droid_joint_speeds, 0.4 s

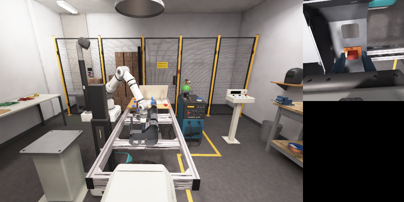R joints 126 44 102 0 33 -36, -258 -441 42, -1 0 -100, 100 1 -1, 40. Torso joints 605. Base. Camera -1298 -544 638, 95 3 -30, 3 -100 0

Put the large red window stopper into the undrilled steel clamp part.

[-0.16, -0.48, 0.51, 0.00, -0.04, 0.23, 0.54, 0.000, 0.000, 0.000, 0.000]
